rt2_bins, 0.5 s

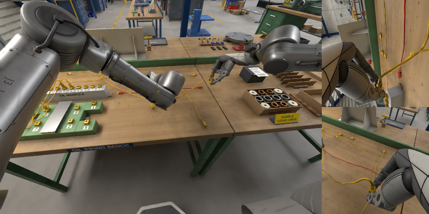R 569 -315 218, -3 41 -91, 100 9 0, 2, tips 16 37 134, 17 62 136, 7 49 68, -11 47 60. L 663 16 139, 21 83 -52, -97 25 0, 4, tips 15 -32 136, 18 -56 136, 7 -49 68, -11 -47 60. Base. Head -9 46. Camera 134 -16 536, 69 -10 -72, -15 -99 0

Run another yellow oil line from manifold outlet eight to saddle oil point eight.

0 185 123 96 61 119 134 255 129 139 122 130 117 120 128 128 128 128 128 128 131 148 107 128 127 150 255 128 128 128 128 128 128 128 128 128 128 128 128 128 128 128 128 128
